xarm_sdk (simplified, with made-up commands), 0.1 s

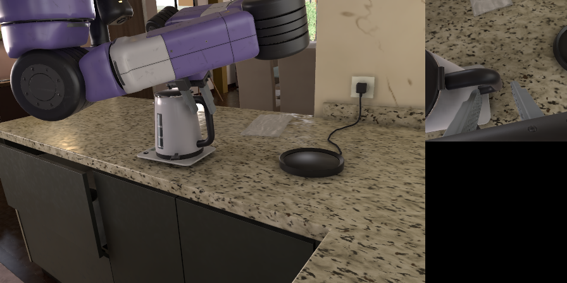R 687 207 177, 42 21 -88, 54 -84 6, 49. Camera 259 -652 394, 44 84 -32, 87 -48 -7
arm.set_servo_cartesian([686.8, 207.5, 177.4, 176.1, -27.7, 34.9])
arm.set_gripper_position(376)

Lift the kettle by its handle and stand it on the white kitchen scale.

arm.set_servo_cartesian([668.2, 197.9, 214.1, 175.7, -27.3, 35.1])
arm.set_gripper_position(445)
